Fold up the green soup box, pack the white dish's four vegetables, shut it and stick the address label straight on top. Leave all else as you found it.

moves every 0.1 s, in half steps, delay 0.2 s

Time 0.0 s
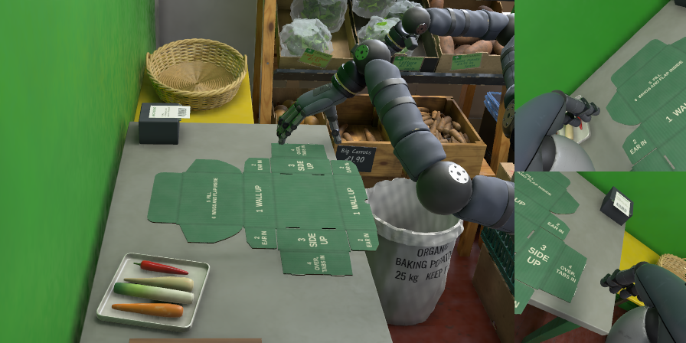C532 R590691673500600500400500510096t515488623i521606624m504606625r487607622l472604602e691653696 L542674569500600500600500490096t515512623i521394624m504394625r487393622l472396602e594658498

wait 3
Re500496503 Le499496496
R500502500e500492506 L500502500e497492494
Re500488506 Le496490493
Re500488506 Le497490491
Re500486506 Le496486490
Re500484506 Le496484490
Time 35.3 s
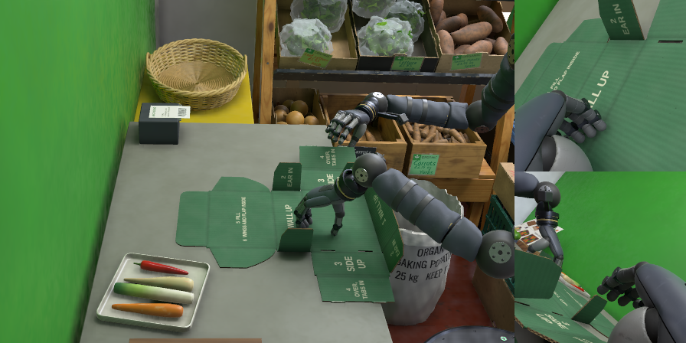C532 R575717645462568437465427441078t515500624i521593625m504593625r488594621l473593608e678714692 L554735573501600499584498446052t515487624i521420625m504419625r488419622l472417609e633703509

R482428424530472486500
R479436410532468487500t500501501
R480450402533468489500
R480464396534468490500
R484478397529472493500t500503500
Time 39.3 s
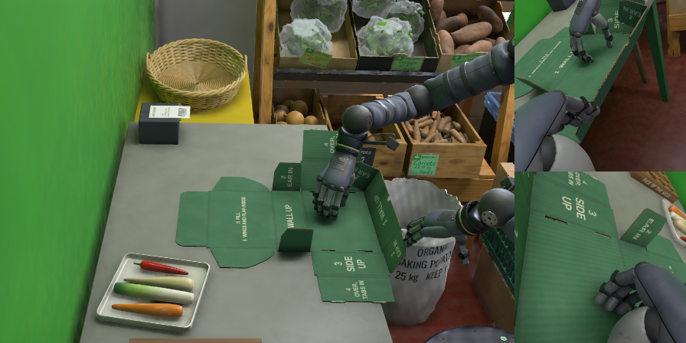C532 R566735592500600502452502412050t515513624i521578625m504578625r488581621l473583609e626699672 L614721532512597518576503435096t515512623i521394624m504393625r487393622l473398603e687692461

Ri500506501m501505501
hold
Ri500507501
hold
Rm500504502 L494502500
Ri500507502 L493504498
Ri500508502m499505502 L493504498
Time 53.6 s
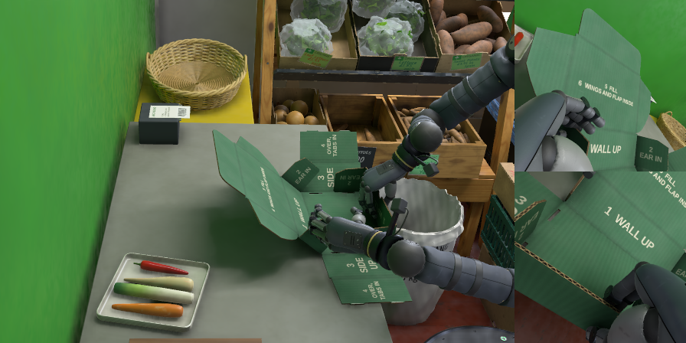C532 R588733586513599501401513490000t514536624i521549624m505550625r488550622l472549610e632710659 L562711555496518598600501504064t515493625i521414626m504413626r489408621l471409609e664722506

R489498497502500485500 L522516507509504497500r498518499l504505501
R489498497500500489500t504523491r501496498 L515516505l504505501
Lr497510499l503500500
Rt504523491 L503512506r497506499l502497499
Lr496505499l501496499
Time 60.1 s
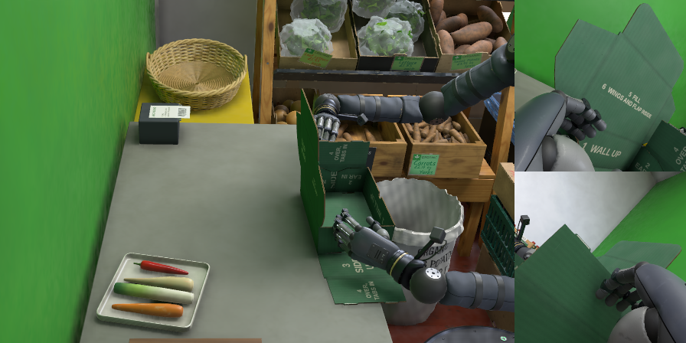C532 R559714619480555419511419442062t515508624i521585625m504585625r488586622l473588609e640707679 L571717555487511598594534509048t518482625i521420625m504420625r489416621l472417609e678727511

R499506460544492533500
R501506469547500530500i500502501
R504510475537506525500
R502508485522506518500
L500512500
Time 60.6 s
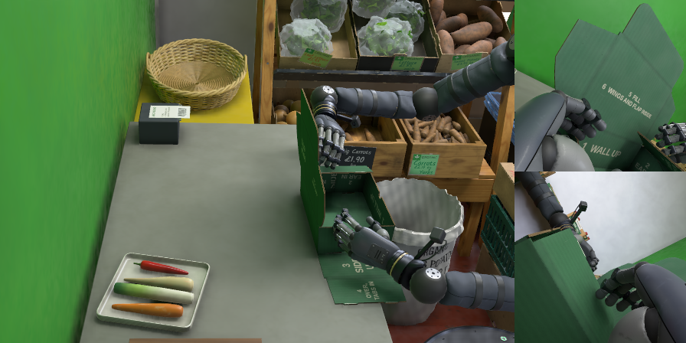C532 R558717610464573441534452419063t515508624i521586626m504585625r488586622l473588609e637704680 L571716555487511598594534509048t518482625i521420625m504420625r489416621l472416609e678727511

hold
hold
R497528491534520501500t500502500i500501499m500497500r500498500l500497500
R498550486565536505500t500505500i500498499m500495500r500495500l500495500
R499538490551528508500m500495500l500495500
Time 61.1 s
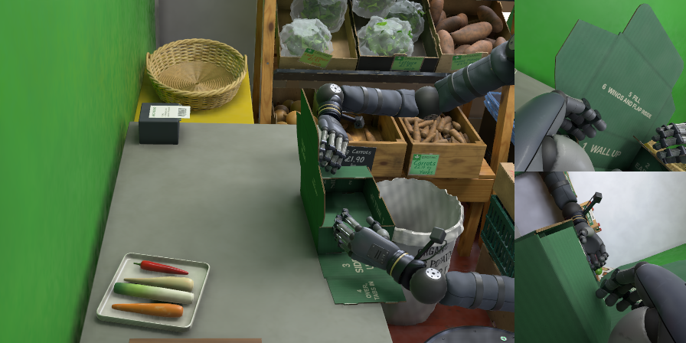C532 R558721610458581460527468409062t515509624i521588625m504584625r488585622l473586609e638703683 L571716555487511598594534509048t518482625i521420625m504420625r489416621l472416609e678727511

R497522500523514504500t500504500i500499500m500495500r500495500l499495500
R497518506510506502500t500504500m500495500r500495500l499495500
R497516508507504502500t500504500i500501501m500495500r500495500l500495500
R497512506508506500500t500504500m500500499r500495500l500495500
R497510506508506500500t500504500m500500499r500494500l500495500
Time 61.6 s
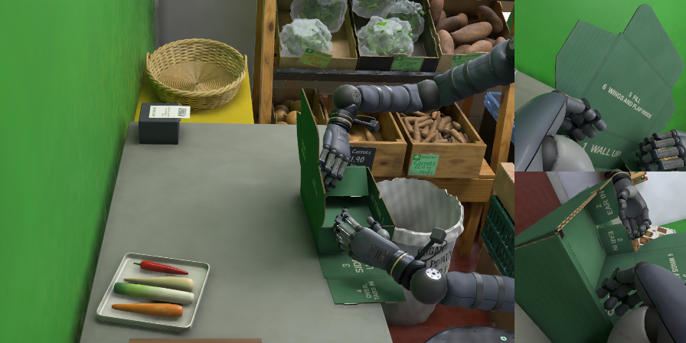C532 R558726610452585480517487402053t515515624i521587625m504579626r488577622l472579609e638701686 L571717555487511598594534509048t518482625i521420625m504420625r489416621l472416609e678727511

R497508506508504500500t500504500i500501500r500494500l500495500
R497510506507504499500t500504500i500502500m500500501r500494500l500495500
R497508506506504500500t500504500r500494500l500495500
R497508506t500504500r500499500l500495500
R497508508503500500500t500504500i500502500l500495500
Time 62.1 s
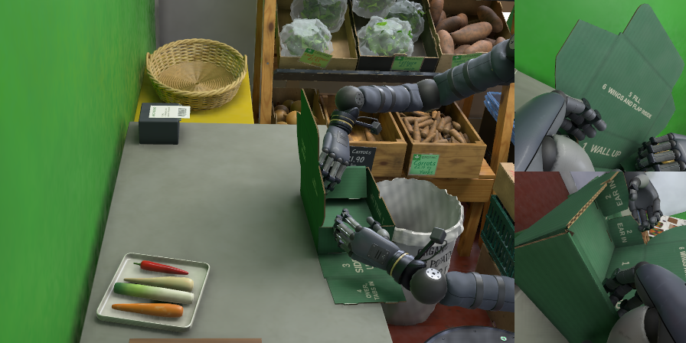C532 R557728612451586488513493401049t515521625i521590626m504581626r488570622l473571609e638701686 L571717555487511598594534509048t518482625i521420625m504420625r489416621l472416609e678727511

R497508508t500504500r500499499l500495500
R497508508t500504500i500502500l500495500
R497508508t500504500i500502500l500495500
Rt500504500r500499500l500495500
R497504506t500504500i500502500r500499500l500495500
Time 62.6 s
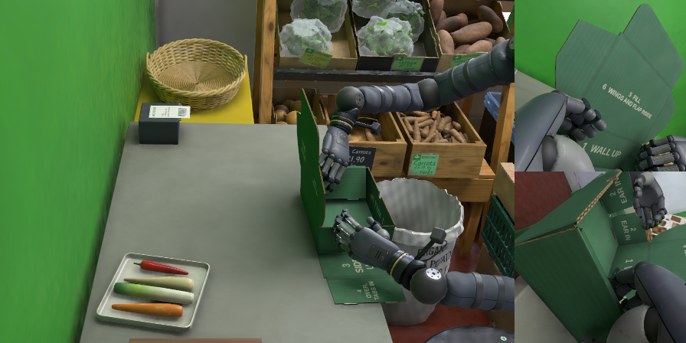C532 R557729613451586489513494401045t515527625i521592626m504580626r487572622l473563609e638700687 L571717554487511598594534509048t518482625i521420625m504420625r489416621l472416609e678727511

R497502506497502500500t500504500
R497502506493502498500t500503500i500502500l500500499
R495502507490502498500t500503500l500500499
R495502507487500498500t500504500i500502500
R497500506487500498500
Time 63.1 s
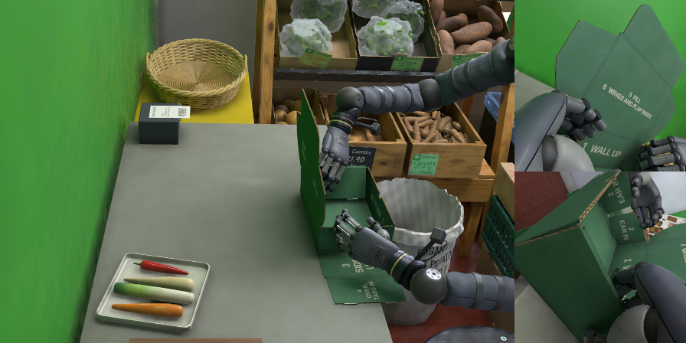C532 R557729614451586485513490401041t515532625i521595626m504581626r487573622l472562609e639701687 L571717554487511598594534509048t518482625i521420625m504420625r489416621l472416609e679727511

R497500506487502498500t501510496i500495500m500495498r500510499l501522500
R497500506490502498500t502523490i500487501m500492498
R498500504490500498500t504531485i499481501m500488497r500506499
R499498499492500500500t504527487m500487497r500503500
R500498494494500500500t504520491i500491500m500486497r501495500l500499500
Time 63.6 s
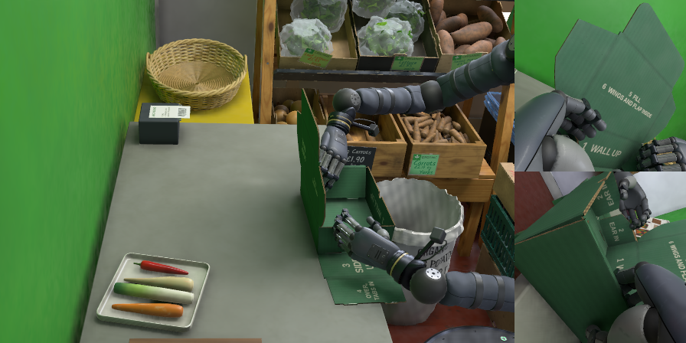C532 R557729615452585476512480403019t515545620i520581627m504578625r487582621l473584609e641702688 L571716555487511598594534509048t518483625i521420625m504420625r489416621l472417609e678727511

Rt504521491i500489497m500481495
R500500494497500500500t504522491
Rt504524490m500482496r500496500l500498500
Rt505525488i500493499r500496500
Rr500496500
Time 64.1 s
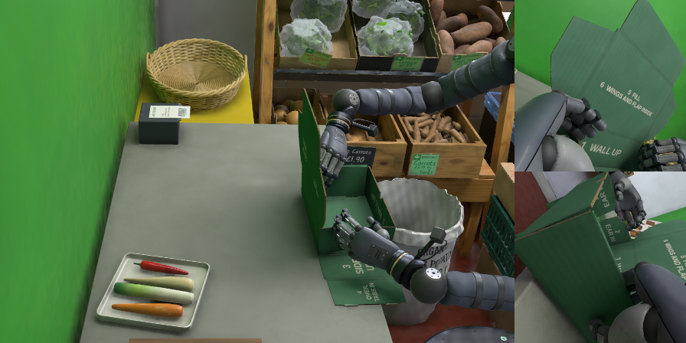C532 R557729615452584475512478403017t515545622i520577625m504576626r488576621l473582609e642703688 L571716555486511598594534509048t518483625i521420625m504420625r489416621l472417609e679727511

R499498493501500499500t504521489i500495499m500487496l500499500
R500498489510504499500t503515494i500499500m500489497
R501500483518506502500t503511496i500501500m500490497r500498500
R502500479524506502500t503508497i500503500m500491497r500499500 L500512500500502497500
R502502479525506501500t502508497i500505500m500493498r500502500
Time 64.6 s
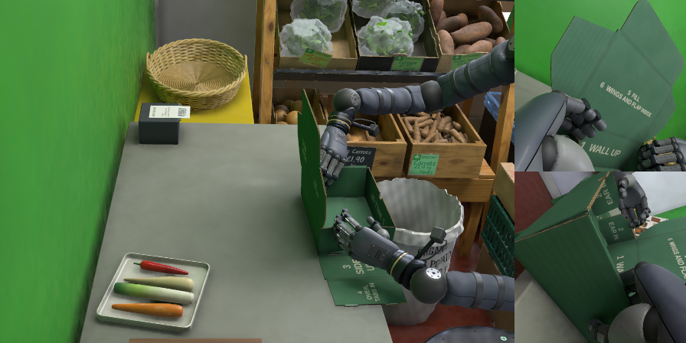C532 R557730615451586483510486402019t515543623i520578626m504575626r488574622l473580609e641702688 L571717555486511598594534509048t518483625i521420625m504420625r489416621l472417609e679727511

R501502480524506502500t501506498r500501500 L499512499500500497500
R502504482521506502500t501507498i500503500
R501504486514504501500i500502500m501497499
Rt501508497i500502500m501499500
hold
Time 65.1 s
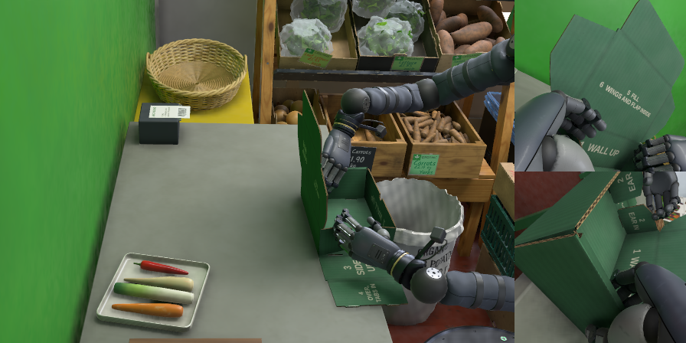C532 R557730612449586503505506400025t515537625i521583626m504571624r488575622l473580609e636700685 L572717555487512598594534509049t518483625i521420625m504420625r489416622l472417609e679727510

hold
Rt501513496i500499500
Rt503523491i500493500m500496499r500498500
Rt504534484i500486499m500492498r500497499l500499500
Rt505534483i500487499m500491498r500498500
R502502493493500498500i500490499m500487497r500496499
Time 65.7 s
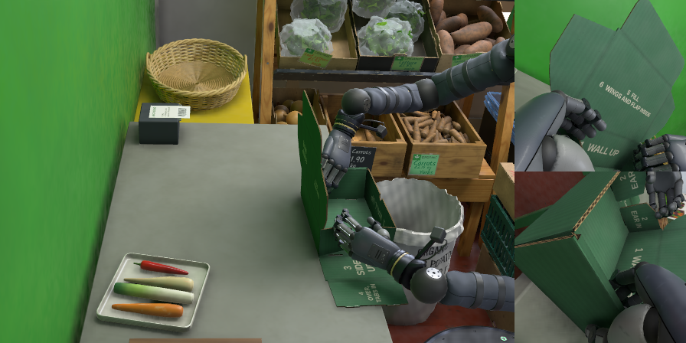C532 R557730612449586503505506400019t515541624i521577625m504573625r488573621l473580609e636700685 L572717555487512598594534509049t518484625i521420625m504420625r489415622l472417609e679727510

R502502493487500498500m500486497l499498500
R500502494486500497500t504531484m501485496r500498500
R499500496486500497500r500499500
R499498496486500499500t505531484l500498500
R499498496486500499500e510502510
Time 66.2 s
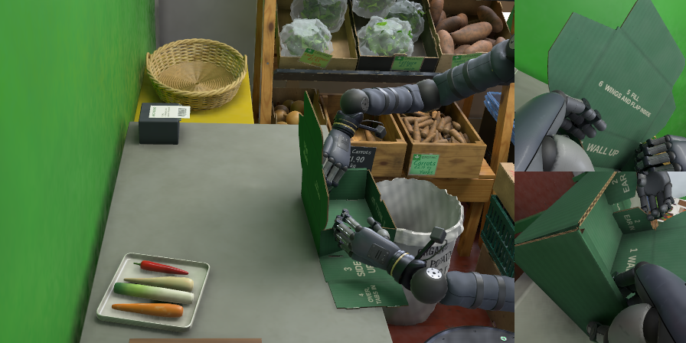C532 R557730612451587494505496400017t515542624i521575626m504573625r488572621l472578609e638701686 L571717555486512598594533509049t518484625i521420625m504420625r489415622l472416609e679727510

R499498496485500498500
R500496497485500498500t505529485r500496499l500498500
R500496494486500499500
R500496494489500500500i500494498m500485495r500494499l500498500
R499496493492500500500
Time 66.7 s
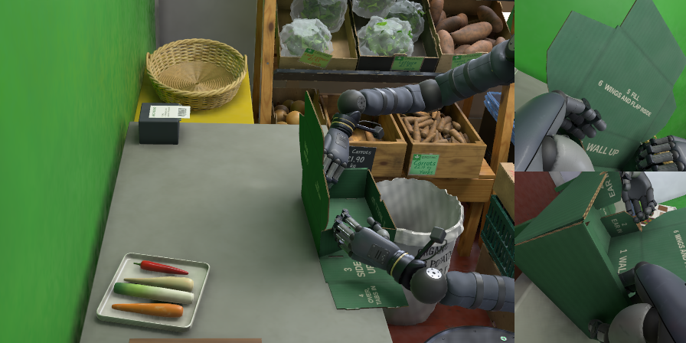C532 R557730613451586484505484401013t515545623i521573625m505572626r488573621l472575609e640702688 L571717554486512598594533509050t518484625i521420625m504420625r489415622l472416609e679727510

R499496493494500500500t506526486i500496499
Rr500495499
Ri499498500
hold
hold
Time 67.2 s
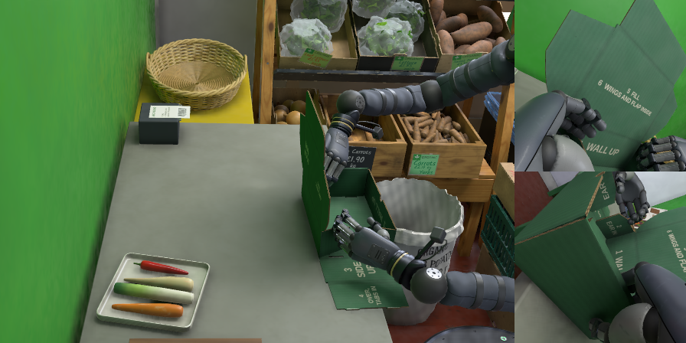C532 R557730613452586482505482402011t515546623i520572625m505571626r488573621l472575609e641702688 L571717554486512598594533509050t518484625i521420625m504420625r489415622l472416609e679727510

R500500492511500500500t505518491i500501500m499491497r500496499
R500502492524500502500t504513495i500505501m499492498
R500502492531500504500t503509497i500506501m500493498r500497499l500501500
R499502493530500503500t502506498i500506500m500494498r500499500
R499502496520502501500t502505498i501504500r500501500
Rt501504498i501504500m500496499r500503501
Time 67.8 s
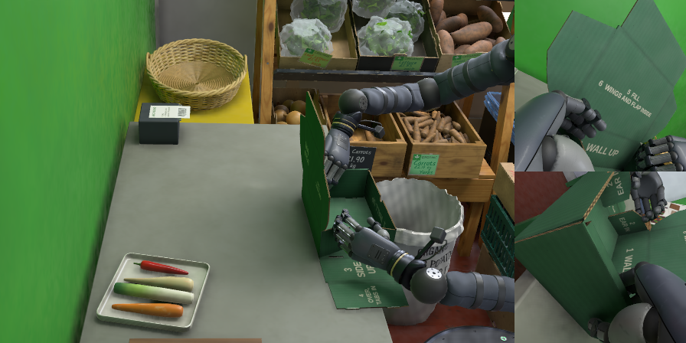C532 R557730613450586497506500400014t516545623i520577626m504571625r488570621l473575609e636699687 L571717554486512598594533509049t518484625i521420625m504420625r489415622l472416609e679727510

hold
Rt500506499i500501500m500494500r500500501
Rt501509498i500498500m500494499r500499500l500499500
Rt502519493i500492499m500491498r500497499
R497504500500500500500t504530484i499485498m501488496r500495499l500498500
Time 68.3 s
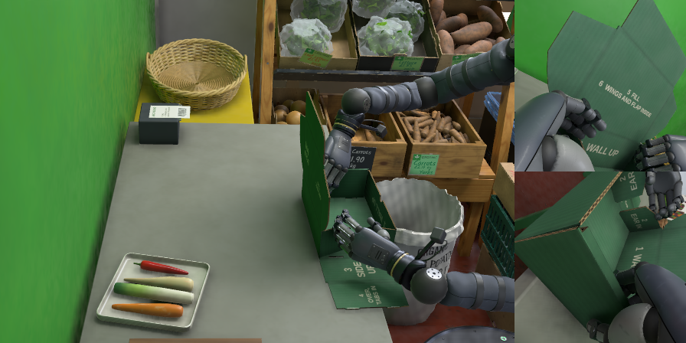C532 R557730612450586503505506400017t516543624i521581626m504570625r488572622l473575609e635699686 L572717554486512598594533509049t518484625i521420625m504420625r489415622l472416609e679727510

R497504500t504530484
R499504499499500499500t504530484i500491498m501484495r500496499l500498500
R499504499493500498500r500496499l500498500
R499504499489500500500
R499502499487500498500t503529485i500495499l500498500
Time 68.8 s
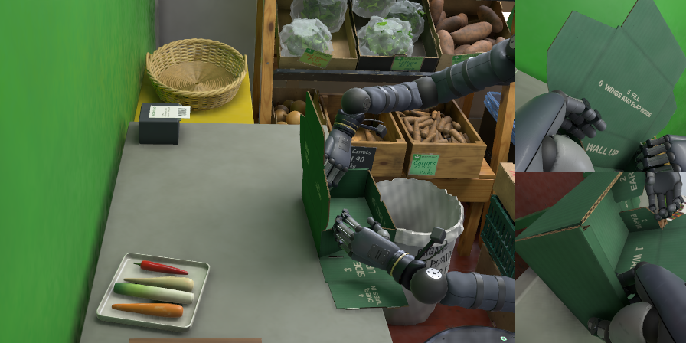C532 R557730613450586501506504400008t516547623i521570624m504569625r487569621l473573609e636699687 L571717554487512598594533509049t518484625i521420625m504420625r489415622l472416609e679727510

R499502496486500497500r500496499
R499500496485502498500t504526486l500498500
R499500496485502498500
R499500496485500498500r501494499
R497500497483500499500
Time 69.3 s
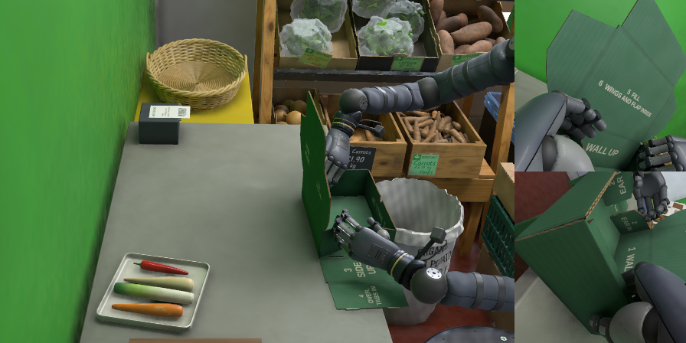C532 R557730613451587491506492400004t515549623i521568624m504568625r487570621l473571609e639700688 L571717555486512598594533509049t518484625i521420625m504420625r489415622l472416609e679727510

R497498497486502499500
R499498496489502500500
R499498496492502500500i499498500
R499498496492502500500
Rt505526486r500492498l500497500
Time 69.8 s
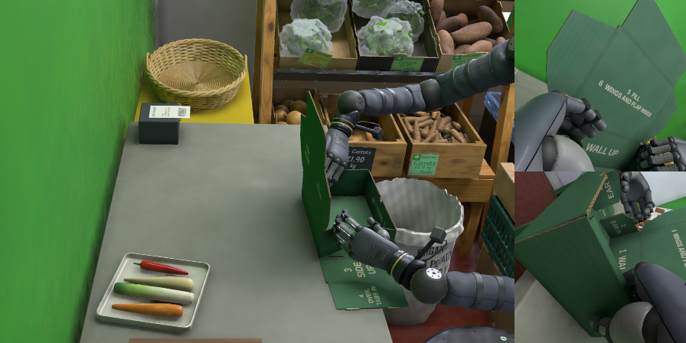C532 R557730613452586482506483402004t515549623i521568624m504568626r488571622l473574609e641702688 L571717554486512598594533509049t518484625i521420625m504420625r489415622l472416609e679727510

hold
Rl499497500
hold
R497496494500500503500t505523489i501500500m500488496
R502494496507492513500t505517492i500503500m500490496r500493498
R509492497516488523500t504513495i500505501m500491497
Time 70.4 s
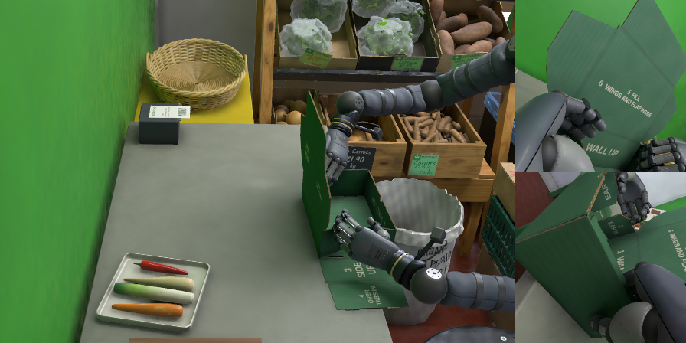C532 R557730613452586482507483402005t515549623i520568624m504568626r488571622l473574609e641702688 L571717554486512598594533509049t518484625i521420625m504420625r489415622l472416609e679727510

R510496496516494529500t503510496i500505501m501490497
R509500495509502530500t502507497m501491497r500496499
R506506495502504526500t501506498i500502500
R502508496498502521500t500506498i500502500m500493497r500499499
R500514497t499507497
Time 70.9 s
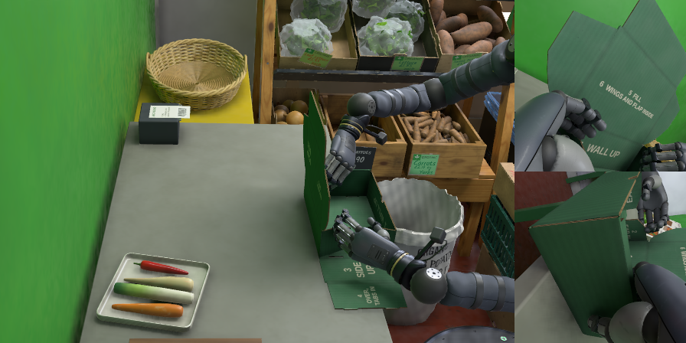C532 R559730613434574489513497401008t517548624i521574625m504567626r487568621l472571609e645702691 L572717555487512598594533509050t518484625i521420625m504420625r489415622l472417609e679727510

R501522499i500502500m500495498
R501530499
R501536499t499510496m500496499r500500501
R501540499
R500544500 L496510501
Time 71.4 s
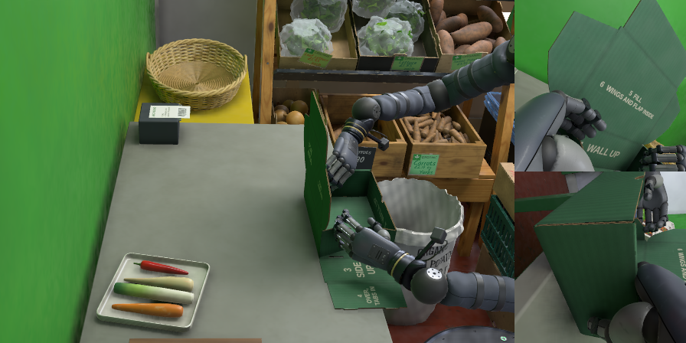C532 R559731613432572488511495401010t515546624i521577625m504567626r487568621l472571609e647703691 L572717554487511598594533509049t518484625i521420625m504420625r489416622l472417609e679727510

R500546500r500501500
R500546500
hold
hold
R506532500504498510500t501505498m500498499 Lt498504500i500499500m500499500r498502500l501499500
R510518502504500510500t501500500m500499500 Lt498509500i500494500m500494500r498497500l501497500
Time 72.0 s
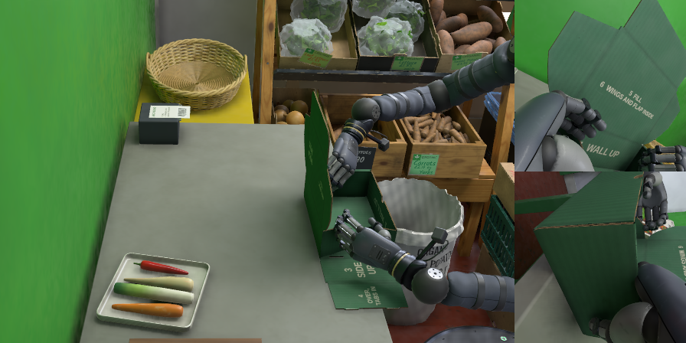C532 R559731613433573488511494401010t514547624i521577625m504567626r487569621l472571609e647703691 L572717554487511598594533509049t517484625i521420625m504420625r489416622l472417609e679727510

R508508500504500507500t500498500i500502500m500501500r500501500l500502500 Lt497514500i500489500m500489501r498492500l500490499
R508496500503498506500t500497500i500503500m500502500r500503500l500503500 L496508498500500497500t497515500i500489500m500489501r498491500l500488498
R504490499501498501500t500496500i500505500m500504500r500505500l500505500 L494500497501502486500t496515499m500493500r498493500l500489497
R499484499502500496500t500487500i500508500m500507499r500508500l500508500 L493492495502504476500t495513498r498495499l500493497
R499460496505502482500t501473501i500515500m500514499r500513500l500514500 L490478495501502469500t496510498
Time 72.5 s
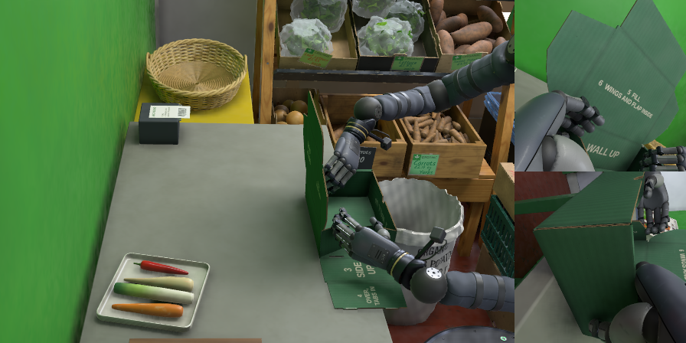C532 R561730614433574490510496401016t514543624i521580625m504570626r487572621l472574609e647703692 L572716555488512599595529508073t517496625i521408625m504408626r489408622l472406608e678727508

R502434496511504465500t501474501i500512500m500511500r500511500l501509500 L490466498503500465500t499501500r498497499l500499499
R499414496515506451500t501482500i500505500m500505500r500505500l500504499 L493460498504500469500t500497501r499499500
R496410493515508443500t500492500i500497500r500499500l500497500 L495460494502500476500t501496501r500501501
R503428468508520447500i500494500r500497500l500497500 L501464472501500486500r501502501
R514456438502536455500t500498500i500494500m500499500 L511472447499502499500l499497499
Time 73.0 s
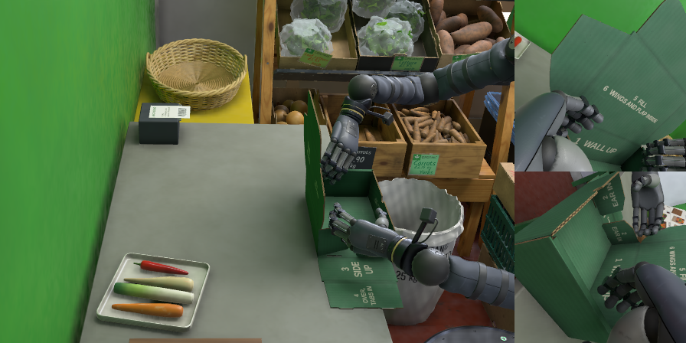C532 R561713613463593500506502400056t515515625i521592625m504581625r487583622l472585609e629692686 L570708554493512599600502507079t514501624i521407625m504407625r487404621l473408608e675721495

R523484416499548463500i500494500 L524482434488508514500
R526504408497554470500i500494500 L531494436476516527500t500499500
R523532416495550477500i500494500 L536508450465522538500
R518556434495540483500 L538518467459526547500
R510576464496524490500 L541522476456528549500
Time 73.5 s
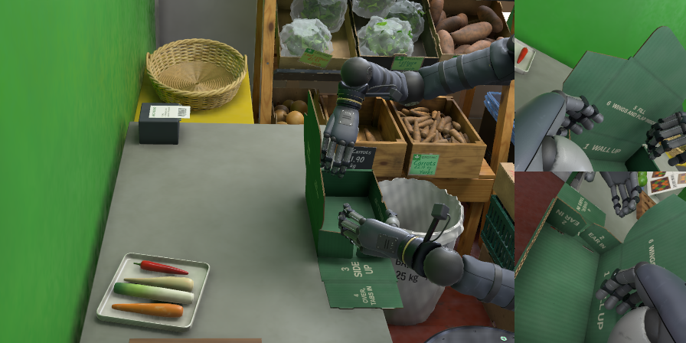C532 R568710592497600506466505406053t515513625i521582625m504580625r487581622l473583609e619692670 L576705539499528596598519495078t515500625i521407625m504407625r488406622l472405607e677717486

R505586487 L542522478454528551500
R501584499 L542522478454528551500
R501572501 L543524479453528549500
R499552501 L543524479454528548500
R500534500 L543526476456528549500
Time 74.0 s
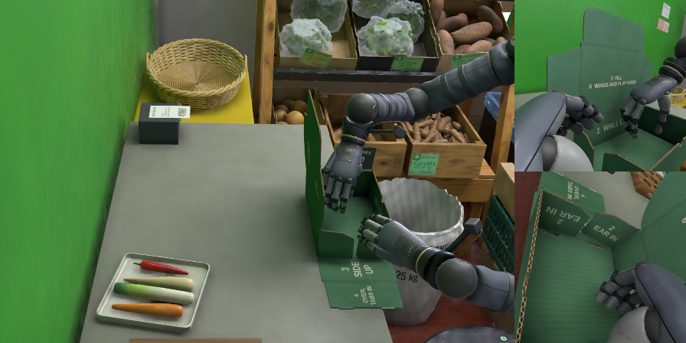C532 R569729587502600505456505410052t515513625i521580625m504580625r487581622l473583609e625701667 L586712532500562578578549461078t515499625i521407625m504407625r488406622l472405607e680714481

R501524501 L546532476458526552500
R501524501 L543540476467520553500
R503524503 L531562474494506546500
R503524503i501502501m500502501 L514582474521492540500
Ri501503501m500503501 L504580477533486530500
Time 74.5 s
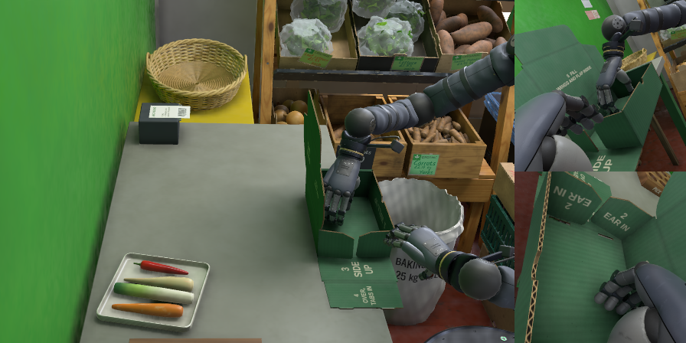C532 R569735587501600502456503410050t515513625i520578625m504579625r487581622l473583609e627703667 L598721525478581554540558429078t515499625i521407625m504407625r488406622l472405607e693715482

L498562486530486518500
Ri501504501m500504501 L496534493517492509500
Ri501505501
Rm500505501 L496502498500500500500
Ri501505501
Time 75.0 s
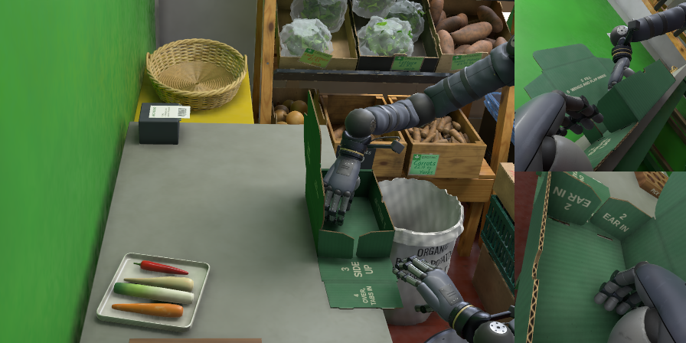C532 R569735587500600502456502410050t515513625i521578625m504579625r487581622l473583609e627703667 L598736521458561567532579448078t515499625i521407625m504407625r488406622l472405607e698722496

L494502500
Ri501506501 L479502495500498500500
Rm500504501 L462502491503494500500
Ri501506501m500504501 L458502493504486502500
L459504494503478503500
Ri501507501 L462502494503476503500
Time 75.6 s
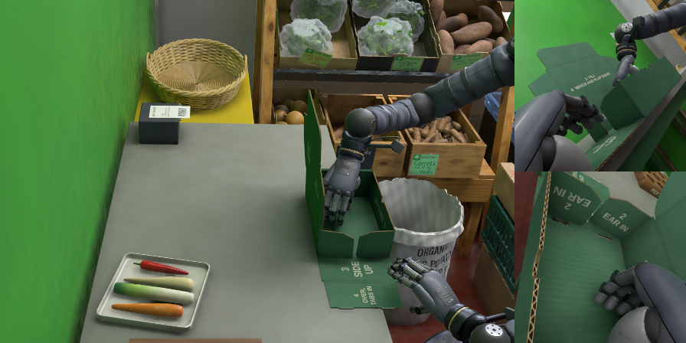C532 R569735587500600502456502410051t515513625i521579625m504580625r487581622l473583609e627703667 L593736520455560566534580450078t515499625i521407625m504407625r488406622l472405607e694723497

Rm500504501 L465498494504478502500
Ri501507501 L476486495504486502500
Ri501508501 L490468495
L496454498497502497500
L496446504492508494500
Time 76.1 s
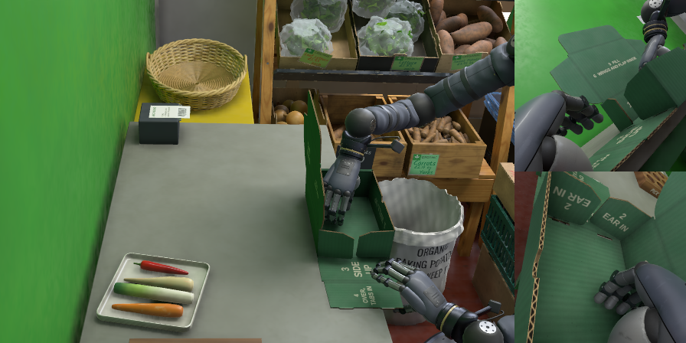C532 R569735587500600502456501410052t515513625i521579625m504581625r487581622l473583609e627703667 L585733519443557559540582459078t515500625i521407625m504407625r488406622l472405607e694725501

Rm500503501 L491436514486516488500e481470436
Ri501508500 L489426526482522484500
L484422542478526482500
Ri501509500m500502501 L477422557475528482500
L470428574471530483500
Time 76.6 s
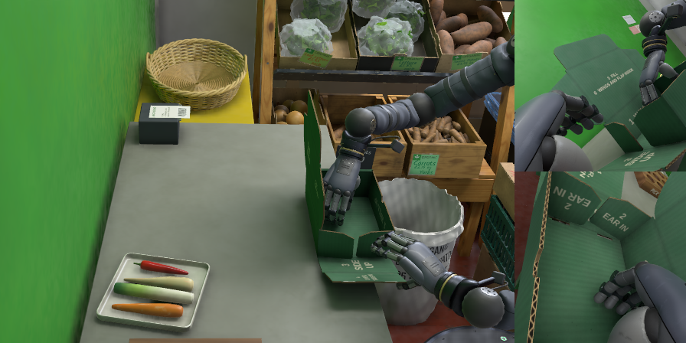C532 R569735587500600502456502410052t515513625i521579625m504581625r487581622l473583609e627703667 L585716524457569558541573444079t516501624i521407625m504407625r488406622l472405607e686717485

L467438588469532485500
L468454595469532485500t499498500
Rm500501501 L469468599468532486500t499497500
L474482598472528490500
L478494591479520495500
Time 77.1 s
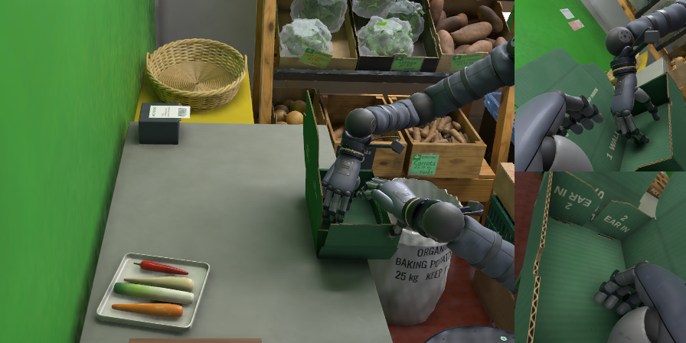C532 R569735587500600502456502410052t515513625i521580625m504582625r487581622l473583609e627703667 L579701545484588544529547417079t515501624i521407625m504407625r488406622l472405607e653703481

Ri501509500 L487508580489510497500t500497500
Rm499500501 L493518569
L495530556
Ri501509501 L494534544
L496524525t500495501
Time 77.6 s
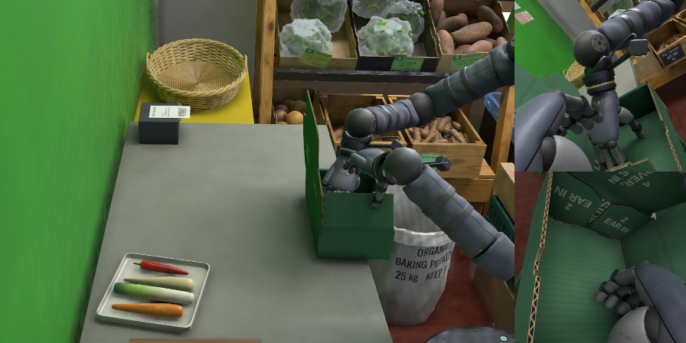C532 R569735587500600502456502410053t515513625i521581625m504581625r487581622l473583609e627703667 L576702567493594533520533408080t514502624i521407625m504407625r488406622l472405607e640701492

Ri501507501 L495512510t501495501
Rm500500501 Lt501495501
L496504498t501495501
Ri501506500m501500501
L496502490503500500500t501493500i500505500m500505500r500504500l500504502
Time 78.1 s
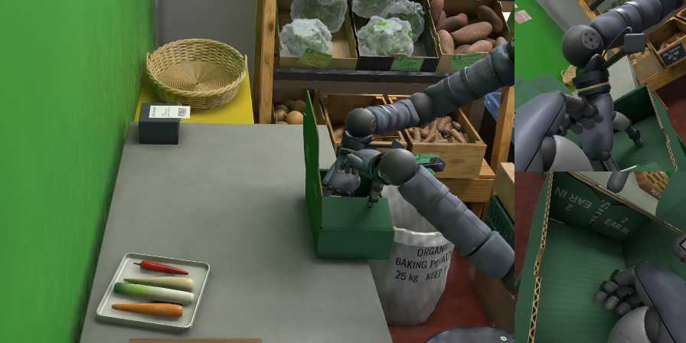C532 R569735587500600501456501410053t515513625i521581626m503581626r487581622l473583609e627703667 L576705572493594533520534408078t514500624i521407625m504407625r488406622l472405607e640703494

L496500463508498503500t501495500
L497498432515498505500i500505500m500505500r500504500l500504501
Ri500505500 L498496409520496504500i500501500m500501500r500505500l500504501
L495494398521494505500t500494500i500503500m500502500
Ri500505500 L495494395521494505500t500487500i500506500m500503500
